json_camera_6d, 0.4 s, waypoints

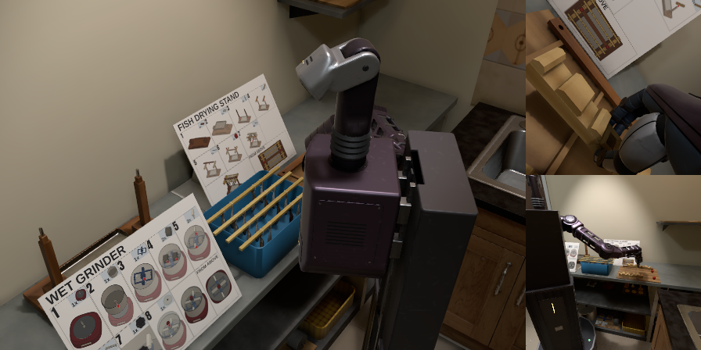R 265 -81 1748, 15 68 72, -78 -36 51, 22, tips 13 22 104, 20 56 105, 5 56 105, -8 35 48, -18 34 43. Base. Camera 1079, 1 -80 -60
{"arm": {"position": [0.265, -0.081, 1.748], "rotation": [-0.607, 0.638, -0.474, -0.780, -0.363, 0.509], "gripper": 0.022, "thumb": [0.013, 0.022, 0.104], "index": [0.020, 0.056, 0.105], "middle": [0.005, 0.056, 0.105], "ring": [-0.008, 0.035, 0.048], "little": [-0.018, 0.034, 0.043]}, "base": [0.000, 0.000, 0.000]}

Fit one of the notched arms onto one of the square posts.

{"arm": {"position": [0.145, -0.082, 1.663], "rotation": [-0.640, 0.580, -0.503, -0.749, -0.329, 0.575], "gripper": 0.007, "thumb": [0.014, 0.033, 0.101], "index": [0.019, 0.050, 0.104], "middle": [0.005, 0.051, 0.103], "ring": [-0.008, 0.034, 0.048], "little": [-0.018, 0.034, 0.043]}, "base": [0.000, 0.000, 0.000]}
